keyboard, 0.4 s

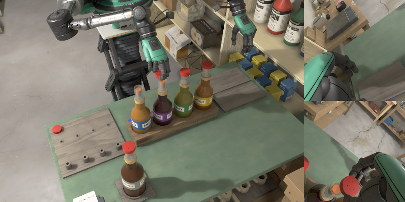R 8 725 858, -1 100 0, 44 1 -90, 34, tips 15 22 125, 24 72 125, 6 71 125, -10 43 56, -22 42 51. L 357 786 1093, -1 100 0, -48 0 88, 53, tips 15 -13 124, 24 -80 126, 7 -81 125, -10 -40 66, -22 -40 59. Base. Camera 1043, -2 71 70, 100 3 0

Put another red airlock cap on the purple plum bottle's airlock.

R> d4 f14 w7 i1 l1 x15 L> x1
